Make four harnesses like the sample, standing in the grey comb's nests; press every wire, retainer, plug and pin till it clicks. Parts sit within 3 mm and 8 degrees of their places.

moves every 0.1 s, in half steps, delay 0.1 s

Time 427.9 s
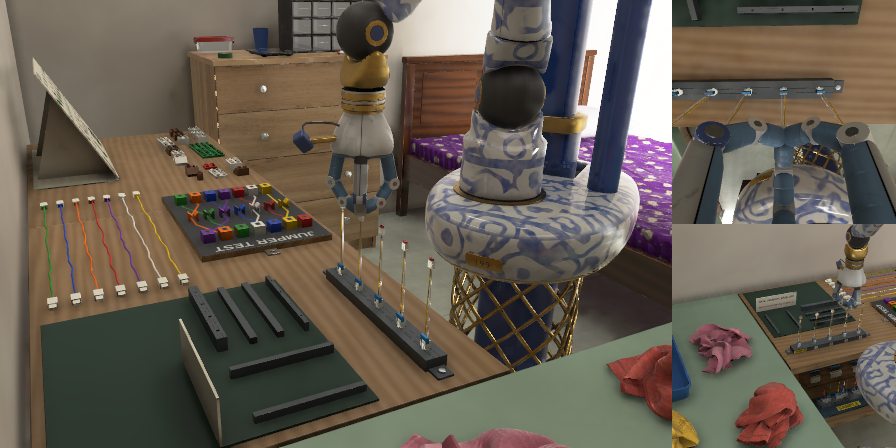C520 R511569457501600501509499600000t500494632i506503633m494504632e566452481

hold
hold
R500508500
R500510500
hold
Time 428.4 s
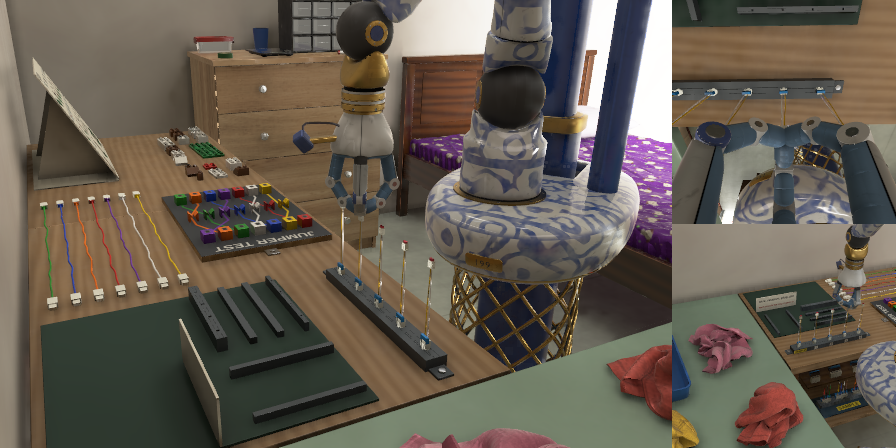C520 R511569457501600501509499600000t500494632i506504632m494504632e566452481

Rt500508495
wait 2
R502514501500500500500
R502516501
hold
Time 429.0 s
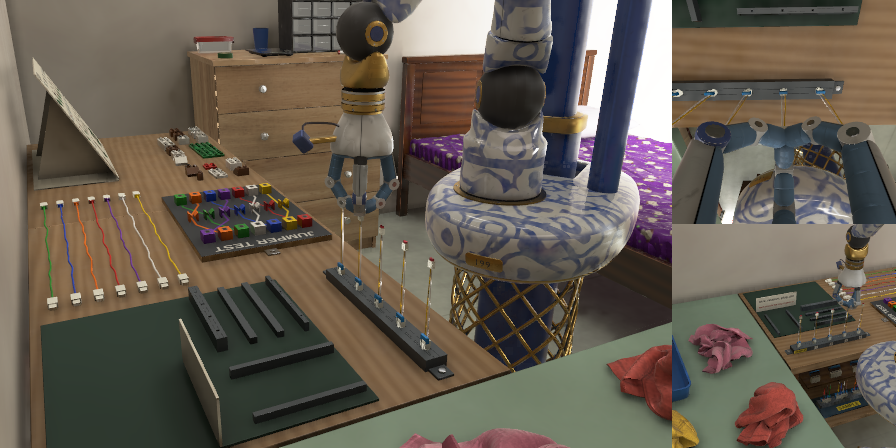C520 R511569457501600501509499600000t500494631i506504632m494504632e566452481

hold
R500510500i488493492
R500504500
R502500500
R502496500
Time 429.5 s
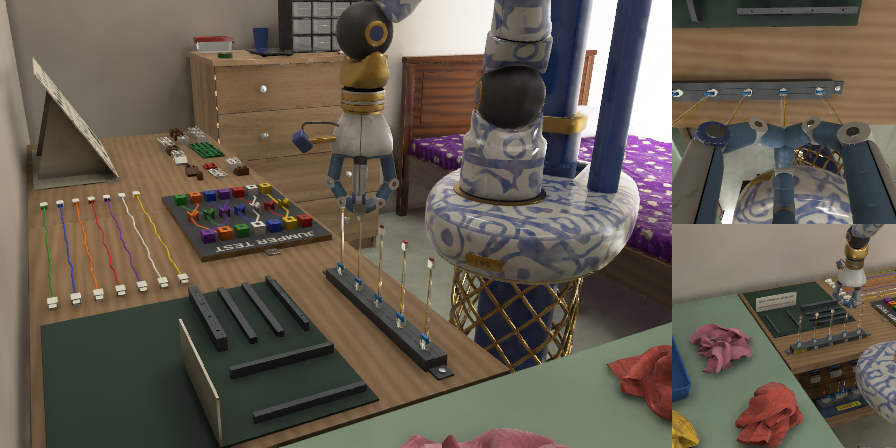C520 R511569457501600501509499600000t500494632i506504632m494504632e566452481

Rt500504497i493495494m507496494
Rt500497499i501500498m500500498
Rt500492501i506503500m494503500
Ri506503500
